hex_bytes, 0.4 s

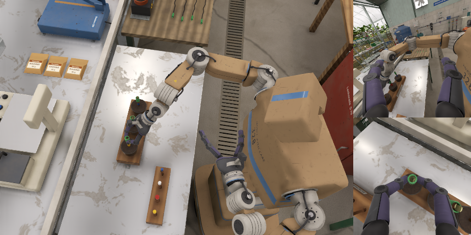R -169 1215 533, -59 77 -24, -37 0 93, 15, tips 0 -16 146, 0 16 146. L 190 924 428, -16 7 98, 96 25 14, 126, tips 0 75 146, 0 -74 147. Base. Camera 1387, 3 88 47, 100 -4 0

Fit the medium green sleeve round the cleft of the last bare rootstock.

7B37FF856800800800FFF800800800800800800800800800800800800000800800800800800800800800800
